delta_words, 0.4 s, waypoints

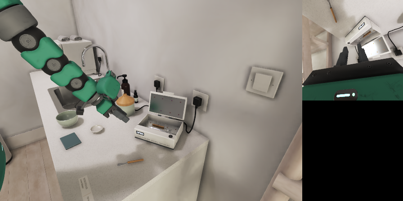R -105 324 506, 59 77 24, -38 0 93, 29. Camera 509, 0 45 89, 100 1 0

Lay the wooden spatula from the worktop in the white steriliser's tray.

R right 29 down 133 near 54 tipaway 2 cw 9 tipright 6 close 3
